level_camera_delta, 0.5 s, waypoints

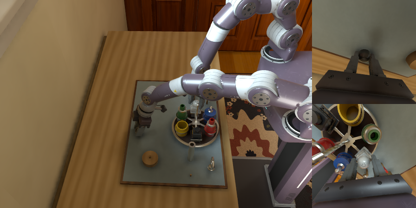R 154 967 851, 1 100 -1, -79 1 61, 44. L -111 1046 764, -30 95 -6, 20 0 -98, 33. Base. Camera 1873, -2 75 66, 100 3 0

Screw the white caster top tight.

R500479501 L500493500500500500486 B500500500
